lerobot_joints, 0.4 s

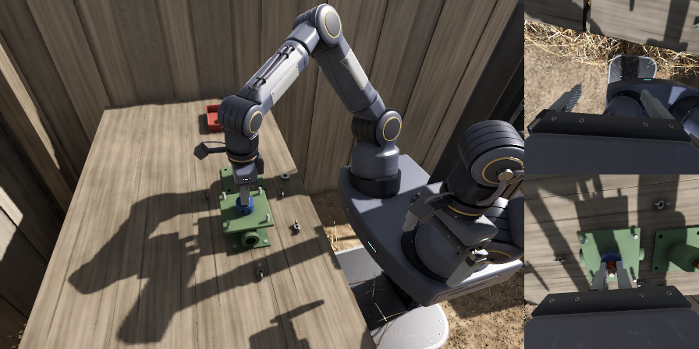R joints -11 37 18 82 -30 74 44, 497 -70 109, 0 0 -100, -9 -100 0, 17. L joints -32 -23 -6 127 -21 85 30, 220 220 173, 0 0 -100, 0 -100 0, 110. Torso joints 403. Base. Camera 607 440 641, -22 -72 -66, -96 29 0
{"right_j1.pos": -11.1, "right_j2.pos": 37.3, "right_j3.pos": 18.2, "right_j4.pos": 82.4, "right_j5.pos": -30.0, "right_j6.pos": 73.7, "right_j7.pos": 43.7, "right_grip.pos": 15, "left_j1.pos": -31.8, "left_j2.pos": -22.8, "left_j3.pos": -6.4, "left_j4.pos": 127.1, "left_j5.pos": -20.5, "left_j6.pos": 85.2, "left_j7.pos": 29.6, "left_grip.pos": 100, "t1.pos": 402.8, "forward.pos": 0.0, "left.pos": 0.0, "turn_left.pos": 0.0}

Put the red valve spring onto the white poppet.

{"right_j1.pos": -11.2, "right_j2.pos": 37.4, "right_j3.pos": 18.2, "right_j4.pos": 82.4, "right_j5.pos": -30.0, "right_j6.pos": 73.7, "right_j7.pos": 43.8, "right_grip.pos": 27, "left_j1.pos": -31.8, "left_j2.pos": -22.8, "left_j3.pos": -6.4, "left_j4.pos": 127.1, "left_j5.pos": -20.5, "left_j6.pos": 85.3, "left_j7.pos": 29.6, "left_grip.pos": 100, "t1.pos": 402.8, "forward.pos": 0.0, "left.pos": 0.0, "turn_left.pos": 0.0}
